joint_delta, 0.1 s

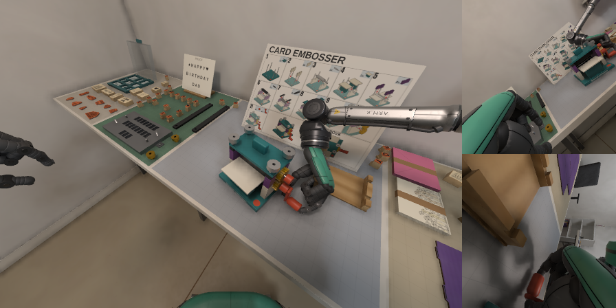R joints 119 47 -120 98 -42 100 -11, 383 -162 25, -35 60 -72, -80 -59 -11, 24, tips 15 20 125, 15 73 125, 6 45 63, -10 43 56, -22 42 51. L joints 96 128 -77 129 151 -52 -63, 368 351 169, 30 -31 -90, -63 65 -43, 16, tips 15 -25 124, 15 -68 126, 7 -43 74, -10 -41 66, -21 -39 60. Torso joints 150. Base. Head 0 32. Camera 199 0 387, 69 0 -72, 0 -100 0

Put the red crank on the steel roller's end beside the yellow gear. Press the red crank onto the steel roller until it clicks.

R498498501506500493505485t499509498i502490499m500500500r500499500l500500500 L500500500500500500500501t500500500i500500500m500500500r500500500l500500500 B500500500 E501500
